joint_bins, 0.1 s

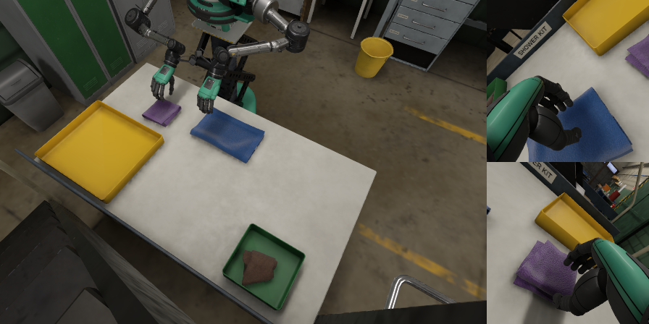R joints 66 18 -77 104 10 -86 75, 529 52 72, 26 0 -97, 96 4 26, 49, tips 15 15 124, 21 79 125, 4 79 125, -13 79 122, -28 80 109. L joints 79 75 -71 117 61 -65 44, 519 291 139, -1 1 -100, -100 2 1, 37, tips 15 -21 125, 21 -72 125, 4 -73 125, -13 -73 122, -28 -75 109. Torso joints 229. Base. Camera 1132 835 1044, -43 -25 -86, -52 85 1

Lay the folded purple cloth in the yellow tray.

125 125 125 123 122 129 132 130 128 128 128 128 128 128 128 128 128 128 128 128 128 128 128 128 128 128 128 128 128 128 98 128 128 128 128 128 128 128 128 128 128 128 128 128 128 128 128 128 128 128
